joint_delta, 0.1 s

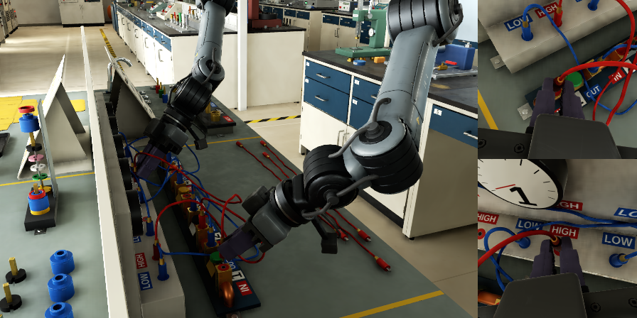R joints 26 8 -89 60 20 -36 58, 461 55 95, 66 25 -71, 36 -93 1, 11. L joints -8 17 34 60 -65 -18 -22, 362 401 95, 54 -45 -71, -64 -77 0, 11. Torso joints 737. Base. Camera 535 960 493, -29 -87 -39, -95 32 0

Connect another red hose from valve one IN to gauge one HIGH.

R499496500490500506501489 L503502497490503503494489 B500500500
